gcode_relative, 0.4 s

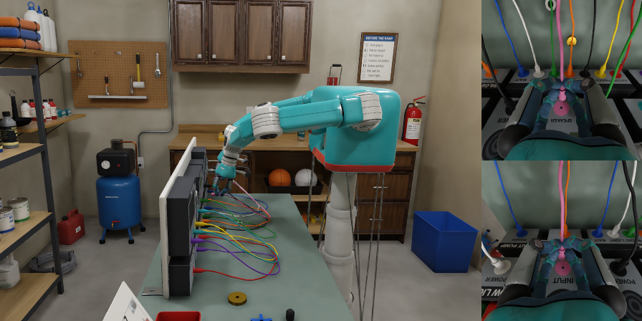R 522 -185 155, 26 -1 -97, 66 73 17, 10, tips 0 -8 122, 9 0 122, 0 15 124, -14 0 124. L 513 43 154, 25 1 -97, -71 68 -18, 9, tips 0 9 122, 8 0 122, 0 -13 122, -16 0 123. Base. Camera 436 1412 626, 0 -97 -24, -100 0 2

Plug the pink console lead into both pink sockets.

T1 G91 G1 X0.8 Y-0.4 Z-2.3 A0.0 B0.0 C0.0 S0.0
T2 G91 G1 X1.6 Y-0.1 Z-2.8 A0.0 B0.2 C-0.2 S0.0
